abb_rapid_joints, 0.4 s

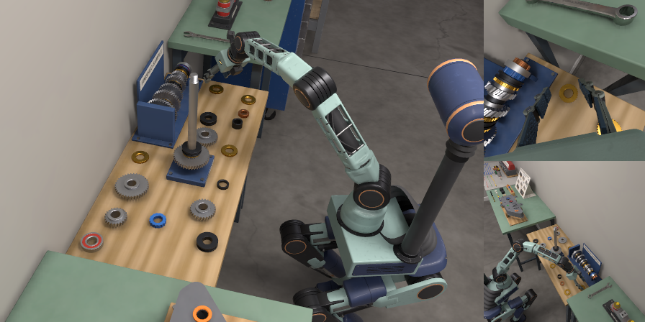R joints 20 36 -48 79 31 41 -7, 446 -571 67, 25 -53 -81, -90 -44 0, 68. Torso joints 12. Base. Camera 639 1014 1136, -15 -72 -68, -99 12 9
MoveAbsJ [20.4,36.1,-48.3,78.9,31.1,41.2,-7.5], vmax, fine, tool0;
g_MoveTo 68.2;
Set_torso [12.5];
Set_base [0.0,0.0,0.0];

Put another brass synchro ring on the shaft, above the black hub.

MoveAbsJ [21.1,36.9,-46.6,81.5,32.2,37.5,-8.8], vmax, fine, tool0;
Set_base [0.1,-0.1,0.0];
